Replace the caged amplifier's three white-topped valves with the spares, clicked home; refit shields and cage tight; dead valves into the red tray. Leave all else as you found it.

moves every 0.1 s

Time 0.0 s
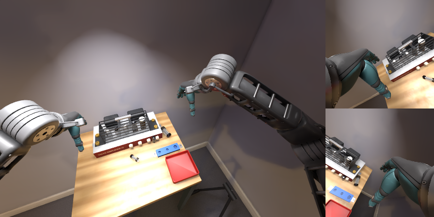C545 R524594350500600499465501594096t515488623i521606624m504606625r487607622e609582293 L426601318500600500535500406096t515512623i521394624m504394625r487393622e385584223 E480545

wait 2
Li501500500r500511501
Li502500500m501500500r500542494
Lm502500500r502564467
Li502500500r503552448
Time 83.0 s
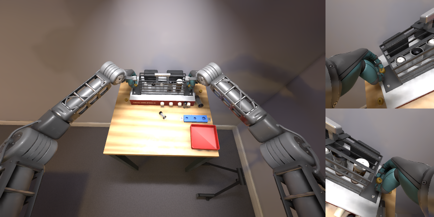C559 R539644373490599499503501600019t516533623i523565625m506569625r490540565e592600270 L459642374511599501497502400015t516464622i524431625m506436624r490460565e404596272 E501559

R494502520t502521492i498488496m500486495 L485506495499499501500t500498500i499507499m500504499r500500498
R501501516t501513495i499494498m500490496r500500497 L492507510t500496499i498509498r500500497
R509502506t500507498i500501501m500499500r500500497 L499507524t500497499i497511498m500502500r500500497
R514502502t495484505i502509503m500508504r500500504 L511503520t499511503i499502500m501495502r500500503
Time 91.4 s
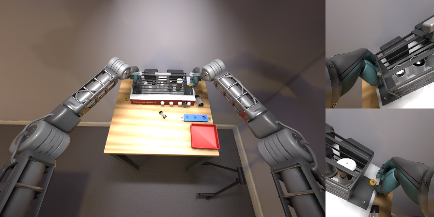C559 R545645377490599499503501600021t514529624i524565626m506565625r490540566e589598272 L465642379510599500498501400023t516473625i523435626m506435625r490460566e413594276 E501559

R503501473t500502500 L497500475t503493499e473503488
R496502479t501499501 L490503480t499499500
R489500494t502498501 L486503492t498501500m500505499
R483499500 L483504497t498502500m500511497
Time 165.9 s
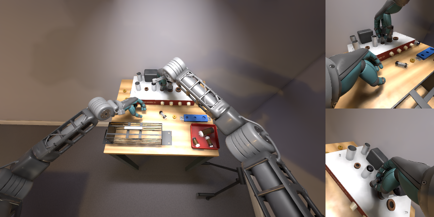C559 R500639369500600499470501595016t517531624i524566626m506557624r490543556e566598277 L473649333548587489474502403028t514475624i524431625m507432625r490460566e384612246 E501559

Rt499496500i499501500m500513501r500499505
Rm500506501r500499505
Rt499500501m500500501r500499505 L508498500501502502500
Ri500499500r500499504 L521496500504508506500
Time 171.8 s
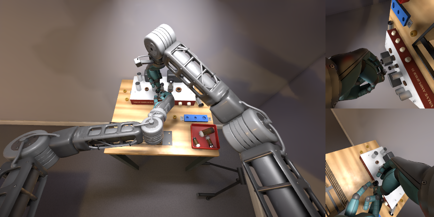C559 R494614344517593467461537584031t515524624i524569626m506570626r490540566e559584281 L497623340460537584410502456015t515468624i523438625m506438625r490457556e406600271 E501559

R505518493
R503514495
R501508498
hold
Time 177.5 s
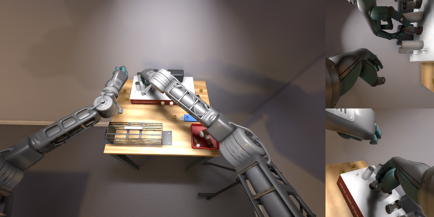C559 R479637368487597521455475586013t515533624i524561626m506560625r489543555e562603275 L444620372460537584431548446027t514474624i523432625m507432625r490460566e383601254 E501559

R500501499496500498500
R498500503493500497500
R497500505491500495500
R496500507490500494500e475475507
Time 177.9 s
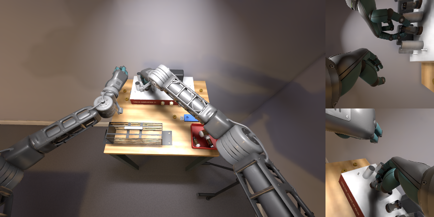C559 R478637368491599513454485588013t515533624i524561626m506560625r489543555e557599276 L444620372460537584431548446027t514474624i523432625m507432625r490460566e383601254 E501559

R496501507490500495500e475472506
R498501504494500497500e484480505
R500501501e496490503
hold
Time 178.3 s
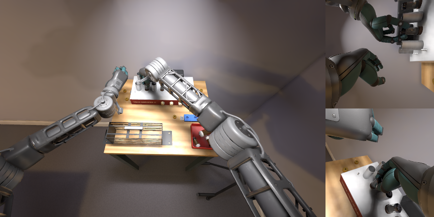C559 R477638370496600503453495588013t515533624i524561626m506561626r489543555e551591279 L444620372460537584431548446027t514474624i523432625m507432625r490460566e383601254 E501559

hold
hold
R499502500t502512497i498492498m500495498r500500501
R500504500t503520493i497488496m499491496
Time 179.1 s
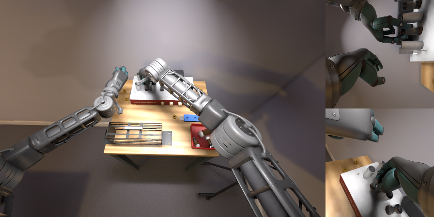C559 R477639370496600504453494588012t515533624i523560625m506559625r489543556e551590279 L444620372460537584431548446027t514474624i523432625m507432625r490460566e383601254 E501559

R501514499m499485492r500500499
R501515498e499501501
hold
R502514500t506536483i498482493
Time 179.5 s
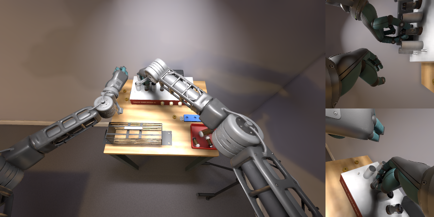C559 R477639370496600504453494588011t514532624i523559625m504557623r489543555e552588279 L444620372460537584431548446027t514474624i523432625m507432625r490460566e383601254 E501559

hold
hold
R500510499
R500507499t504533485i495484494m501490495e499499501
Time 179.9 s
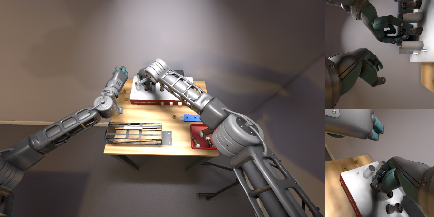C559 R477639370496600504453495588009t516533623i526559625m504555623r489543555e552588279 L444620372460537584431548446027t514474624i523432625m507432625r490460566e383601254 E501559

R500505499t504532486i495485494e500496502
R500503500t503530487i495485494m501491495e500496501
R499502500t503528488i496485494e499495501
R499500500t503527489m501491495e500495501
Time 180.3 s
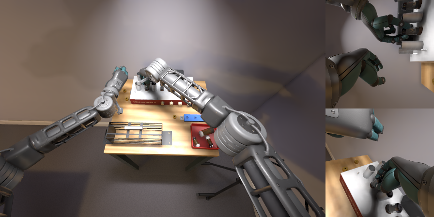C559 R478639370496600504453495588010t516534623i525561625m504556624r489543555e552586280 L444620372460537584431548446027t514474624i523432625m507432625r490460566e383601254 E501559

R499499500i497485494e501495501
R499499500t502526489e501495501
R499498500t502526490
Rt501522492i496487496m501492496
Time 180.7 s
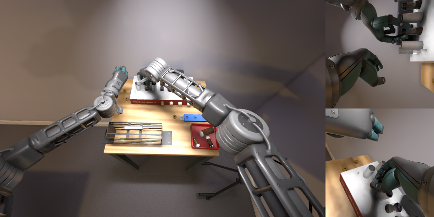C559 R478639370496600504454495588010t516534623i525561625m505557624r489543555e553584281 L444620372460537584431548446027t514474624i523432625m507432625r490460566e383601254 E501559

R499497500t501517495i497489497m501494497
Rt501518493i497489496m501493496
Rt501520492i497487495m500491495
Rt500516494i497489496m500493496
Rt500518494i497488496m500491496
Rt501523491i496486495m500489494
Rt501519493i497489496m500491495
Rt500506498i499496499m500497499
Rt500499500i500501500m500501500
Rt500497500i500503500m500504500
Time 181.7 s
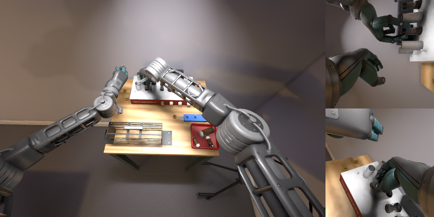C559 R478638370496600504454495588013t516533624i525563626m505558625r489543555e553584281 L444620372460537584431548446027t514474624i523432625m507432625r490460566e383601254 E501559

Rt500495500i500505500m500506500
Rt500487500i500512500m501515500r500498505
Rt500487500i499510500r500499505
Rt500492500i499506499m501508500r500500506
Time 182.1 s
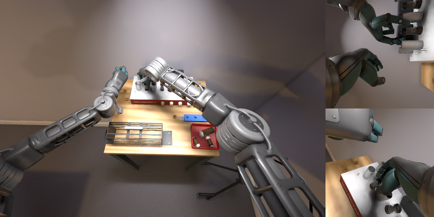C559 R477638370496600504453495588036t516522624i525573626m506572625r489541559e553584281 L444620372460537584431548446027t514474624i523432625m507432625r490460566e383601254 E501559

Rr501499506
Rt500501500
R500498500r500499504
R500487500
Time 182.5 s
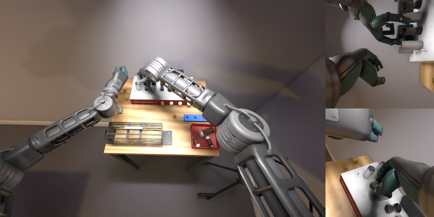C559 R477638370496600504453495588039t515520624i524574625m506574625r490540565e553584281 L444620372460537584431548446027t514474624i523432625m507432625r490460566e383601254 E501559

R502474499501498500500r500500501
R515469496506491498500
R530472491512483497500
R543480486515480497500
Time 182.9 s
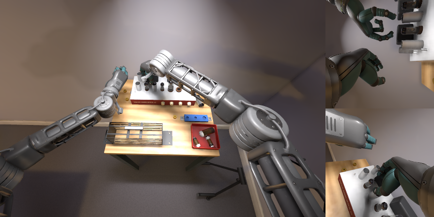C559 R483626369497599513443488581039t516520624i524574625m506574625r490540566e566581281 L443620372460537584431548446027t514474624i523432625m507432625r490460566e383601254 E501559

R549488484515479497500e572502488
R552495484514480498500e568504482
R553500485513481498500e563503477
R553505485512482497500e555507474
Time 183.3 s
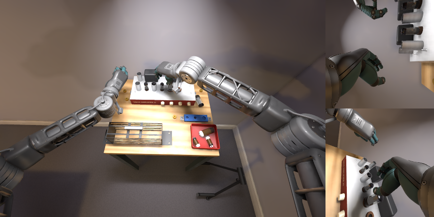C559 R504622363494594532422475557039t516520624i524574625m506574625r490540566e594582275 L444620372460537584431548446027t514474624i523432625m507432625r490460566e383601254 E501559

R553507485512482497500e550507471
R552510485513482498500e545509469
R551513486513482498500e540510467
R550517486513482497500
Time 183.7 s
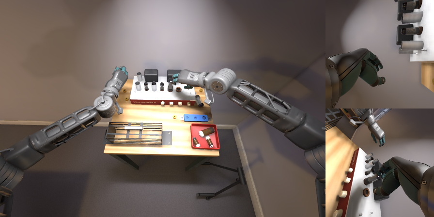C559 R526626357487587547409470530039t516520624i524574625m506574625r490540566e614586262 L444620372460537584431548446027t514474624i523432625m507432625r490460566e383601254 E501559

R549519487513483497500
R548523487513483497500
R546527488513482497500
R542533489513482497500
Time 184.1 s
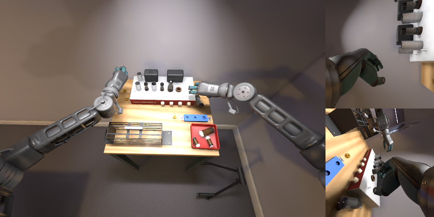C559 R546635352477578558404471501039t516520624i524574625m506574625r490540566e623596248 L444620372460537584431548446027t514474624i523432625m507432625r490460566e383601254 E501559

R536536491512483498500
R523534494510487498500
R511528497507491498500e495513498
R503517499
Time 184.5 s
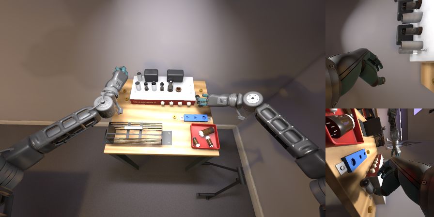C559 R556648349466570563406474478039t516520624i524574625m506574625r490540566e622604243 L444620372460537584431548446027t514474624i523432625m507432625r490460566e383601254 E501559

hold
R500501500
hold
R500500500500499500500
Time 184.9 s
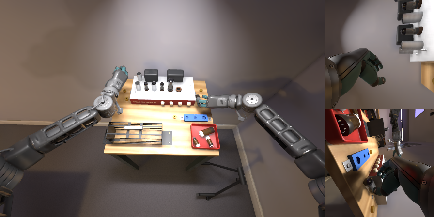C559 R556650349466569564406475477039t516520624i524574625m506574625r490540566e622605244 L444619372460537584431548446027t514474624i523432625m507432625r490460566e383600254 E501559

hold
hold
R500510501
R499519501501499500500
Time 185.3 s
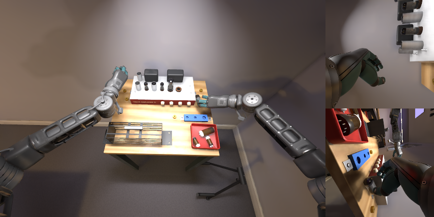C559 R556651349466569563406475476039t516520624i524574625m506574625r490540566e621605244 L444620372460537584431548446027t514474624i523432625m507432625r490460566e382601254 E501559

R499521500501498500500
R500517500
R500510500
hold
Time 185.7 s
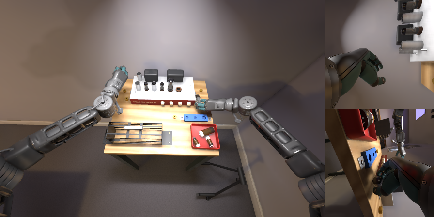C559 R556658349464569563407475474039t516520624i524574625m506574625r490540566e618609244 L444620372460537584431548446027t514474624i523432625m507432625r490460566e383601254 E501559

hold
hold
Rt500504500i500491500m500496500
hold
Rt499504500i499496500m500496500
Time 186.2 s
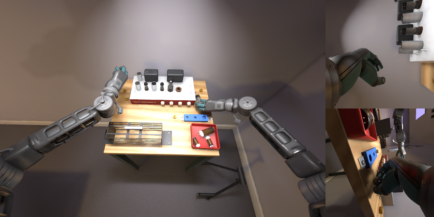C559 R556658349464569563407475474032t516523624i524568625m506571625r490540566e618609244 L444620372460537584431548446027t514474624i523432625m507432625r490460566e383601254 E501559

Rt499504500i499497500m500496500
Rt500499500i500501500m500496500
Rt501500500m500501500
Rt502516496i499493498m500494498r500500498
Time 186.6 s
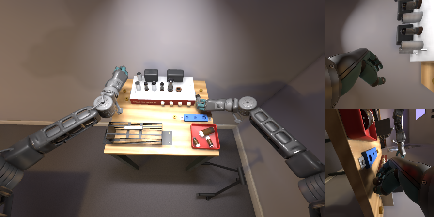C559 R556658349464569563407475474030t515523624i524568625m506568625r490540566e618609244 L444620372460537584431548446027t514474624i523432625m507432625r490460566e383601254 E501559

Rt503533488i498485495m499487494r500500497
Rt504542481i497478492m499480491
Rr500500497
Ri497477492m500480491r500500497
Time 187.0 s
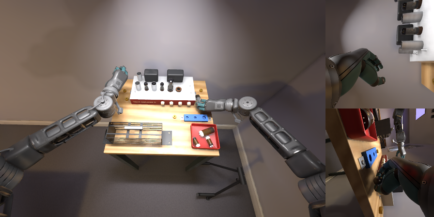C559 R556658349464569563407475474024t515528623i524567625m506567624r490540562e618609244 L444620372460537584431548446027t514474624i523432625m507432625r490460566e383601254 E501559

Rt504537484i497478493m500481492
Rt504533486i497480493m499483493r500500497
Rt503529489i497485495m499486495
Rt503523492i497488496m499489496r500501497
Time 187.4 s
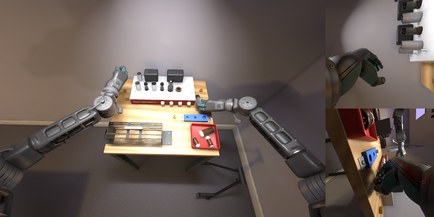C559 R556658349464569563407475474024t515527624i524566625m506567624r490541559e618609244 L444620372460537584431548446027t514474624i523432625m507432625r490460566e383601254 E501559

Rt503524492i498487496m500488496
Rt503525491i498486495r500501498
R500495500t503526491i498485495m500487495r500501498 L507501499499499498500
R501487500t503528490i497484495m499486495 L521504497498497495500
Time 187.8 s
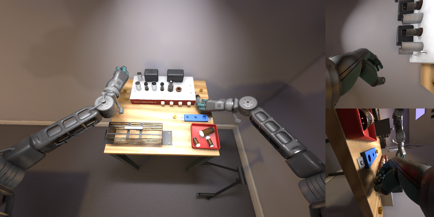C559 R556657349464569563407475474025t515527624i524566625m506567625r490542556e619609244 L446620372460539583433549445027t514474624i523432625m507432625r490460566e383601254 E501559

R502476501497502501500t504531488i497483494m499485494r500501499e508486500 L536506494497495490500
R502465502493504503500e510481502 L546507492495492484500
R496460504488507505500i498482494 L550508492493489480500e539518519
R489464507482511508500t504532488 L551509493492488478500e544519519
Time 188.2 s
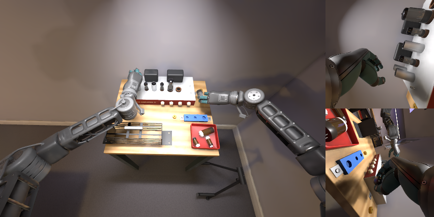C559 R555643350465575557406468486024t515527624i524566625m505566625r490543556e622602245 L465624368461555574453558433027t514474624i523432625m507432625r490460566e395608261 E501559

R484468511478514510500 L550508493493488478500e547519516
R480473513476515510500 L550508492493489479500e548518513
R479475514476515510500t503531488i497483494 L545507492494491483500e544514509
R478478514476515511500 L536506494496494489500e534508506
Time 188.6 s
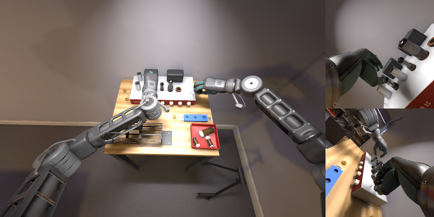C559 R547632355464586536413455519024t515527624i523566625m506566625r490543556e620596252 L485628365469571563481560422027t514474624i523432625m507432625r490460566e415615266 E501559

R477480514477515511500t503530488 L522504496498497494500
R476482514477515510500 L510502498
R476484514476515510500
R477486514476515511500
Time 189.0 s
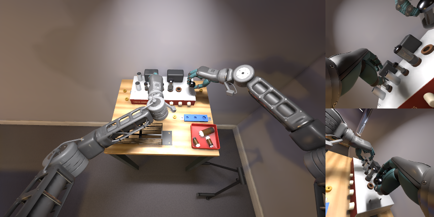C559 R537625360456589514427456553024t515527624i523566625m505566625r490543556e614590260 L489629364470573561484560421027t514474624i523432625m507432625r490460566e421616267 E501559

R478489513476515511500
R479492513476515510500
R480497512477515510500e484488515
R482502511477515510500
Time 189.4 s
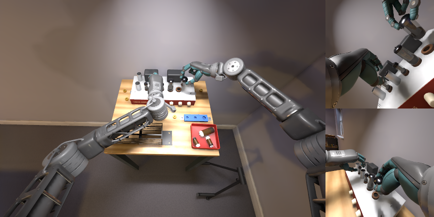C559 R528623364444583495447470580024t515527624i523566625m505566625r490543556e607586267 L489629364470573562484560421027t514474624i523432625m507432625r490460566e421616267 E501559

R487509509480513509500
R493516505485509507500
R497516502491505504500
R499508500 L500500500
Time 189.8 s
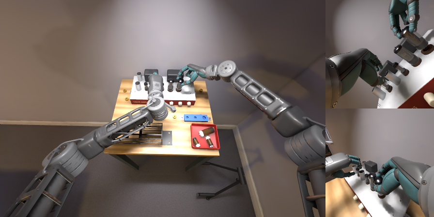C559 R524628366436576486459483590024t515527624i523566625m505566625r490543556e602587270 L489629364470573561484560421027t514474624i523432625m507432625r490460566e421616267 E501559

R500501500500501500500
hold
hold
hold
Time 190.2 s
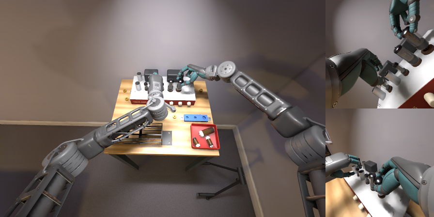C559 R524628366437576486460482590024t515527624i523566625m505566625r490543556e602587270 L489629364470573561484560421027t514474624i523432625m507432625r490460566e421616267 E501559

R499502501501500499500
R499504501503500498500t502530488
R499506500
R500506499
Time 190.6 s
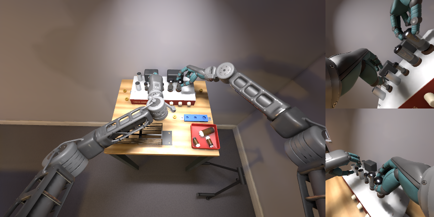C559 R524630366438578489459481589024t515527624i523566625m505566625r490543556e602587270 L489629364470573561484560421027t514474624i523432625m507432625r490460566e421616267 E501559

R500504498
R500502497
R500501497498500500500
R500501500495500500500
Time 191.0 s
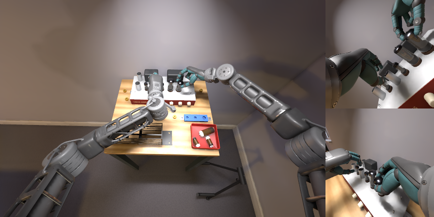C559 R524630365438577487459482590024t514527624i523566625m505567625r490543556e603588269 L489629364470573561484560421027t514474624i523432625m507432625r490460566e421616267 E501559

R500501504492500500500
R500501508489500500500
R501501510488500500500
R500502510489500500500 L500500500
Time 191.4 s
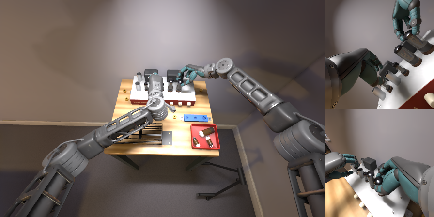C559 R524631368438574476459496591024t513527624i523566625m505567625r490543556e595586273 L489629364470573562484560421027t514474624i523432625m507432625r490460566e421616267 E501559

R500502506
R500502502498500500500
hold
hold
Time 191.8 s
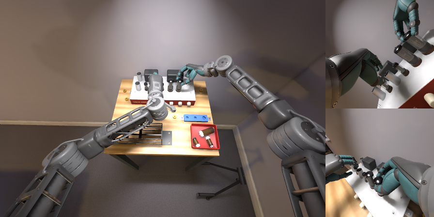C559 R524631369437573473459499591024t514527624i523566625m505567625r490543556e591586275 L489629364470573562484560421027t514474624i523432625m507432625r490460566e421616267 E501559

R500501500t504531488i498482494m500484493
hold
Rt503524492i499486496m500488495
Rt501508498i499495499m500496499
Rt499499500i499501500m500501500
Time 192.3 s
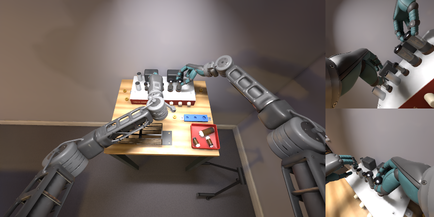C559 R524631369437573473459499591025t515527624i524566625m506567625r490543556e591586275 L489629364470573562484560421027t514474624i523432625m507432625r490460566e421616267 E501559

Rt499497500i499503500m500503500
Rt499496500i500505500m500505500
Rt500492500i500509500m500509500r500498504
Rr500497506
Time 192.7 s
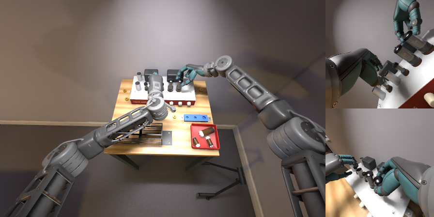C559 R524631369437573473459499591036t514522624i523572625m506572625r490542556e591586275 L489629364470573561484560421027t514474624i523432625m507432625r490460566e421616267 E501559

Rt501496500i500503500m500503500r500498508
hold
Rr500500504
hold
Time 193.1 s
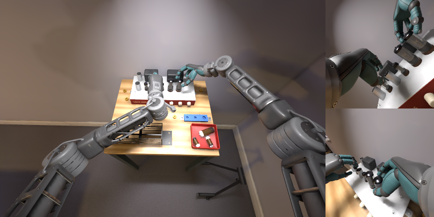C559 R524631369437573473459499591043t515518624i523575625m506575625r490540565e591586275 L489629364470573561484560421027t514474624i523432625m507432625r490460566e421616267 E501559

hold
R500500500500500499500r500500501
R499500499502501494500
R498499499504502489500
R498498499505503485500e509476501
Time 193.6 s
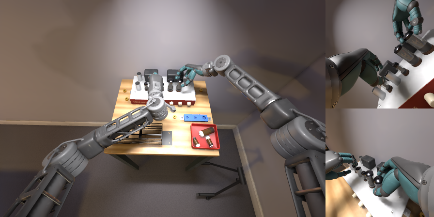C559 R524631369443579476461500592043t515518624i523575625m506575625r490540566e593584275 L489629364470573561484560421027t514474624i523432625m507432625r490460566e421616267 E501559

R498499499505504483500
R498499499506504482500
R497500498506504482500
R497499498506503482500
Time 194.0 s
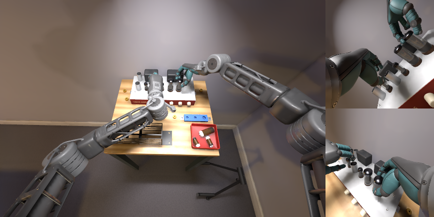C559 R524632369464592486466502594043t515518624i523575625m506575625r490540566e594572276 L489629364470573562484560421027t514474624i523432625m507432625r490460566e421616267 E501559

R497499498506503483500
R497500499505504483500
R496500499505504483500
R497500499505503484500
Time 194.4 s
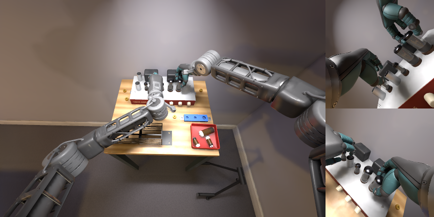C559 R524632369488599495471502596043t515518624i523575625m506575625r490540566e590562277 L489629364470573561484560421027t514474624i523432625m507432625r490460566e421616267 E501559

R498500499504502487500e485482503
R499500499502501493500
R500500500501501497500
R500501500
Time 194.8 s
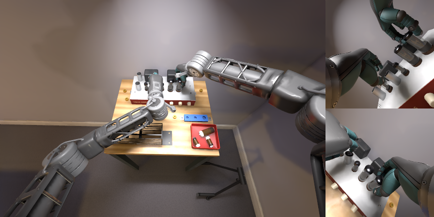C559 R524632369500600499474501596043t515518624i523575625m506575625r490540566e586557278 L489629364470573562484560421027t514474624i523432625m507432625r490460566e421616267 E501559

hold
hold
hold
Rt500505500i500494500m501495500
R499499500500499501500t500512500i500488500m501489500
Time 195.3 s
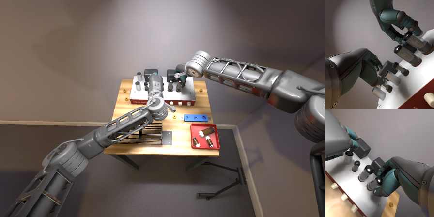C559 R524632369500600499474501596041t515518624i523574625m506575625r490540566e586557278 L489629364470573561484560421027t514474624i523432625m507432625r490460566e421616267 E501559

Ri500488500m500489500
Rt500509500i500495500m500496500
Rt501505499i500497499m500498499
Rt502523493i499489496m499490496r500501498
